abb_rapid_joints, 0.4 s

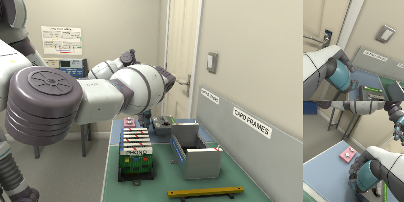R joints 64 26 -71 85 89 -67 -52, 628 59 53, -1 0 -100, -18 98 0, 18, tips 21 38 153, 33 73 154, 9 78 155. L joints 25 18 15 100 55 -73 29, 719 304 188, 21 -79 -57, -97 -26 1, 15, tips 21 -33 153, 23 -83 155, 8 -54 93. Torso joints 568. Base. Camera 531 -760 407, 14 95 -28, 99 -14 4
T_ROB_R: MoveAbsJ [64.1,25.6,-70.6,84.7,89.2,-66.7,-52.3], vmax, fine, tool0;
T_ROB_R: g_MoveTo 17.7;
T_ROB_R: Set_thumb [21.3,37.5,153.1];
T_ROB_R: Set_index [33.2,73.0,154.3];
T_ROB_R: Set_middle [9.2,78.1,154.6];
T_ROB_L: MoveAbsJ [24.6,17.9,14.8,100.2,54.9,-73.0,28.6], vmax, fine, tool0;
T_ROB_L: g_MoveTo 15.1;
T_ROB_L: Set_thumb [21.1,-33.1,153.4];
T_ROB_L: Set_index [22.8,-82.7,154.7];
T_ROB_L: Set_middle [8.4,-54.5,92.9];
Set_torso [568.3];
Set_base [0.0,0.0,0.0];

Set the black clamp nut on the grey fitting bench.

T_ROB_R: MoveAbsJ [62.0,24.8,-70.7,82.2,88.5,-65.2,-54.7], vmax, fine, tool0;
T_ROB_R: g_MoveTo 2.9;
T_ROB_R: Set_thumb [21.4,46.5,151.1];
T_ROB_R: Set_index [33.2,71.0,153.3];
T_ROB_R: Set_middle [8.2,71.1,151.6];
T_ROB_L: MoveAbsJ [24.5,17.9,14.8,100.1,54.9,-73.0,28.5], vmax, fine, tool0;
T_ROB_L: g_MoveTo 15.5;
T_ROB_L: Set_thumb [21.3,-32.8,153.5];
T_ROB_L: Set_index [22.5,-83.2,154.8];
T_ROB_L: Set_middle [8.3,-54.5,93.2];
Set_base [-0.1,-0.1,0.0];
